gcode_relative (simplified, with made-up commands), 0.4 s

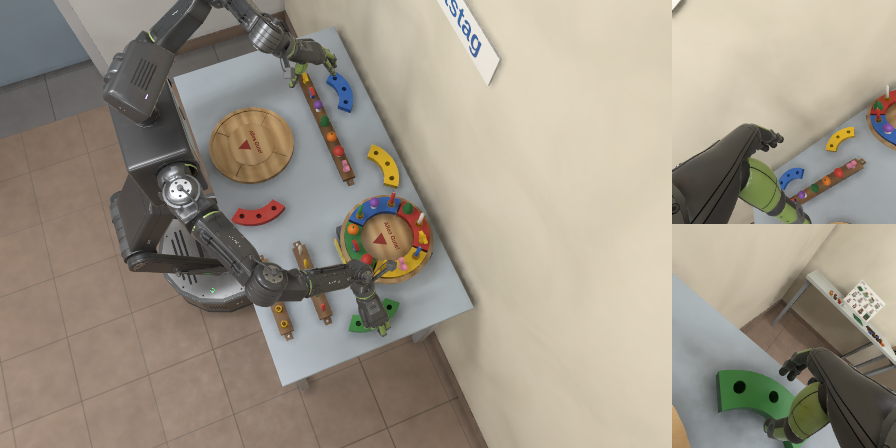R 435 -641 45, 0 -2 -100, 10 -100 2, 61, tips 15 9 125, 24 85 125, 6 85 125, -10 40 66, -22 39 60. L 469 -43 479, 0 0 -100, -100 0 0, 96, tips 15 12 123, 21 -106 124, 4 -106 125, -13 -107 122, -28 -104 102. Base. Camera 189 -892 1712, 14 33 -93, 93 -37 1

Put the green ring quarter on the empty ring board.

T1 G91 G1 X0.2 Y-0.4 Z-17.2
